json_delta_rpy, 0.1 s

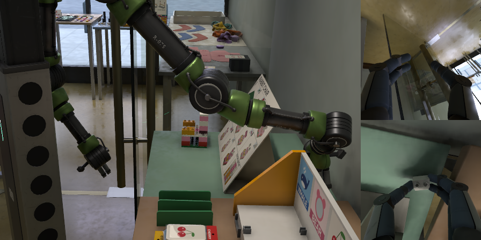R 535 -571 796, 3 -2 -100, -35 -94 1, 25, tips 0 -20 144, 12 22 147, -12 22 146. L 242 270 578, 43 46 -78, -19 89 42, 41, tips 0 29 145, 12 -28 147, -12 -28 147. Base. Camera -406 -1196 1436, 54 75 -37, 81 -58 2

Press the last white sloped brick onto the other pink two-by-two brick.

{"right": {"position": {"x": -0.4, "y": -6.3, "z": 3.5}, "rotation": {"roll": -2.2, "pitch": -1.7, "yaw": 5.6}, "grip": 0.08}}
